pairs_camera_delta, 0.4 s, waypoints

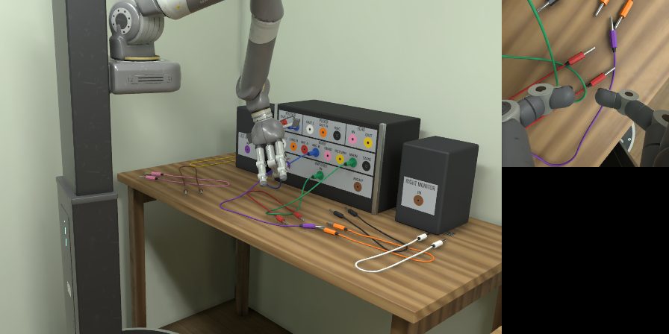R 95 25 1669, 32 94 9, -24 17 -96, 22, tips 0 -24 158, 30 123 159, 0 22 160, -30 122 159. Camera 599, 3 -96 -27

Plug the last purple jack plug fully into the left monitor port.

position x=+49 y=+98 z=-57 rotation rx=-4.6 ry=+14.1 rz=-1.7 grip=-1 thumb thumb_x=+0 thumb_y=+0 thumb_z=+0 index index_x=+0 index_y=+2 index_z=-2 middle middle_x=+0 middle_y=+0 middle_z=+0 ring ring_x=+0 ring_y=+3 ring_z=-3
